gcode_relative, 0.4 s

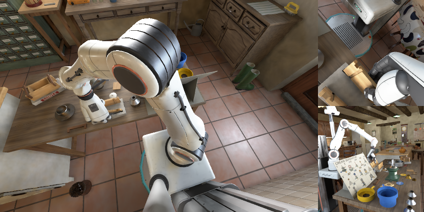R 388 374 90, 38 16 -91, -90 -17 -41, 8, tips 22 55 175, 33 86 176, 8 81 177, -14 61 80, -31 59 72. Base. Camera 3 140 739, 46 -13 -88, -27 -96 0

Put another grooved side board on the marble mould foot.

G91 G1 X2.6 Y0.1 Z-0.5 A1.5 B3.5 C3.5 S0.0
